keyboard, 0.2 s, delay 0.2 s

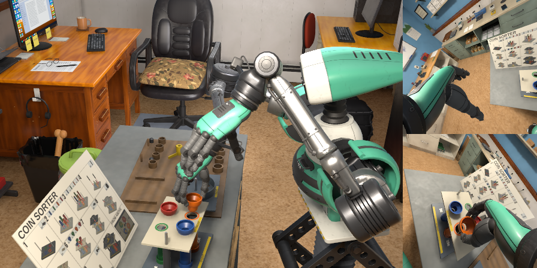R -18 777 1138, 0 100 0, -85 0 -53, 43, tips 15 16 124, 24 73 126, 6 74 125, -10 43 56, -22 42 51. L 27 497 862, 0 100 1, 93 0 37, 96, tips 15 12 123, 21 -106 124, 4 -106 125, -13 -107 122, -28 -104 102. Base. Camera 977, 0 45 89, 100 -1 0

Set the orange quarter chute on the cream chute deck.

R> f2 x15
